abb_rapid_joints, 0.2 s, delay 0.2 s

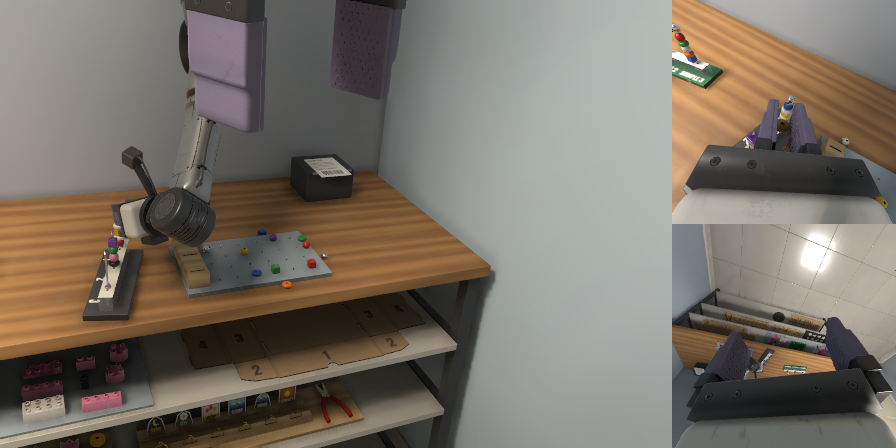R joints 76 21 -70 72 -107 99 -133, 632 -125 528, 0 0 -100, 0 -100 0, 94. L joints -10 27 -53 83 59 -110 42, -15 192 128, -95 6 -30, 6 100 0, 16. Torso joints 654. Base. Camera 855 -385 610, -54 73 -43, 78 62 8
T_ROB_R: MoveAbsJ [76.2,21.2,-70.4,72.2,-106.9,99.5,-132.6], vmax, fine, tool0;
T_ROB_R: g_MoveTo 94.0;
T_ROB_L: MoveAbsJ [-10.5,26.6,-53.4,83.1,58.6,-110.1,41.8], vmax, fine, tool0;
T_ROB_L: g_MoveTo 16.4;
Set_torso [654.4];
Set_base [0.0,0.0,0.0];

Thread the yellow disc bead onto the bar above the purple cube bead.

T_ROB_R: MoveAbsJ [76.1,21.2,-70.4,72.2,-106.9,99.4,-132.6], vmax, fine, tool0;
T_ROB_L: MoveAbsJ [-4.3,22.5,-58.4,71.6,74.5,-113.4,44.2], vmax, fine, tool0;
T_ROB_L: g_MoveTo 0.4;
